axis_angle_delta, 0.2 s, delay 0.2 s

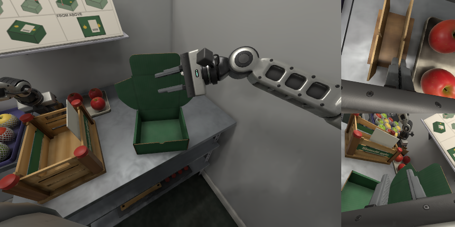R 431 115 292, -7 94 -34, 55 32 77, 33. L 426 670 59, 31 29 -91, 68 -73 0, 2. Base. Head 13 46. Camera 119 18 500, 68 15 -72, 22 -98 0

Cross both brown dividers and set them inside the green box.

right position: -0.2 0.7 0.5; rotation: 0.81 0.55 -0.18 2.7
left position: 0.0 0.0 0.9; gripper: 0.0
base: 0.0 0.0 0.0
